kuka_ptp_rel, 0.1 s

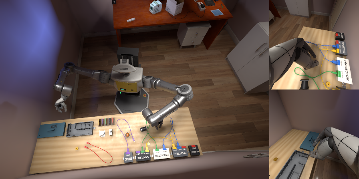R joints 139 126 -113 121 -114 85 -77, 471 -542 243, 55 15 -82, 26 -97 -1, 12, tips 15 31 134, 16 71 136, 7 47 80, -11 44 71. L joints 124 79 -112 116 -85 99 18, 503 346 194, 56 13 -82, 63 -71 32, 4, tips 16 -36 134, 17 -65 136, 7 -47 80, -11 -43 71. Torso joints 453. Base. Camera 715 196 1335, -44 -9 -89, -13 99 -3

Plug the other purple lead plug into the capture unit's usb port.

R: PTP_REL {A1 -0.10, A2 -0.02, A3 -0.21, A4 -0.25, A5 -0.02, A6 -0.31, A7 -0.09}
R: GRIP(11.7)
L: PTP_REL {A1 -0.05, A2 -0.31, A3 0.02, A4 -0.18, A5 0.08, A6 0.02, A7 0.07}
L: GRIP(4.7)
SET_base({forward 4.7, left -14.3, turn_left -1.49})
